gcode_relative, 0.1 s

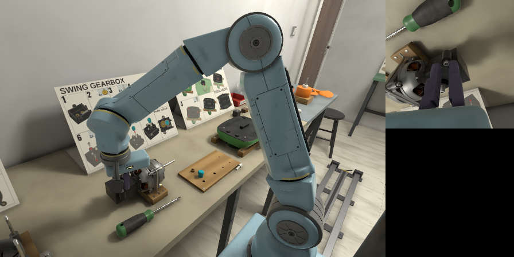R 427 250 94, 0 0 -100, 29 96 0, 13. Base. Camera 16 458 509, 57 -67 -47, -73 -68 7

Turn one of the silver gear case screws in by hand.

G91 G1 X-1.2 Y0.0 Z-0.5 A-0.2 B0.3 C11.6 S12.8
